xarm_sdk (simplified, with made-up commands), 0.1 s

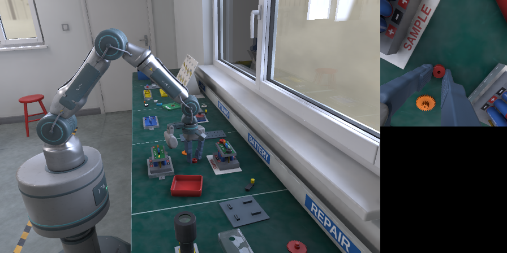R 564 54 12, -3 -2 -100, -86 -50 4, 24. Base. Camera 647 -1026 629, -7 92 -39, 100 5 -5
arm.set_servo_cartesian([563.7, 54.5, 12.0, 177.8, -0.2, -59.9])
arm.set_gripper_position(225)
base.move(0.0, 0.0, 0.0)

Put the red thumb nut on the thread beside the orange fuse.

arm.set_servo_cartesian([564.0, 54.3, 20.6, 177.8, -0.2, -59.9])
arm.set_gripper_position(132)
base.move(0.1, -0.2, 0.0)
